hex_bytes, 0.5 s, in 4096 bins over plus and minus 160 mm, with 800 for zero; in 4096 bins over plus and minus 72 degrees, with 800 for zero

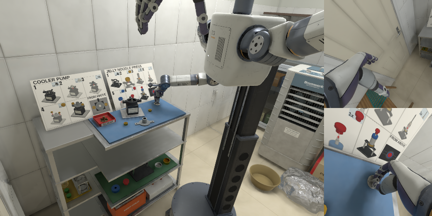R 2 637 1322, 0 100 0, -32 0 95, 9, tips 15 35 124, 24 59 125, 6 59 125, -10 40 65, -21 40 59. L 25 30 377, 0 100 0, 98 0 22, 96, tips 15 12 123, 21 -106 124, 4 -106 125, -13 -107 122, -28 -104 102. Camera 676, 3 47 88, 100 -6 0

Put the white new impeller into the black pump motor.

80A7F56B3800800800FFF80F83C7E37EF7D07ED8037E37F18027FE7CF7FD8017DD800800800800800800000800800800800800800800800800800800800800800800
